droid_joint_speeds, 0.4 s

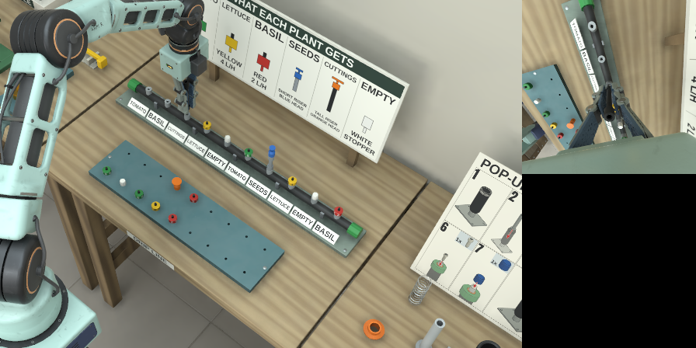R joints -32 55 -29 71 27 61 89, 622 163 94, -1 -1 -100, 100 1 -1, 12. Torso joints 417. Base. Camera -144 -575 1290, 49 33 -81, 62 -78 6

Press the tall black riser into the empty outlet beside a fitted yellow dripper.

[0.02, 0.11, 0.04, -0.01, 0.03, -0.10, -0.01, 1.00, 0.000, 0.000, 0.000, 0.000]
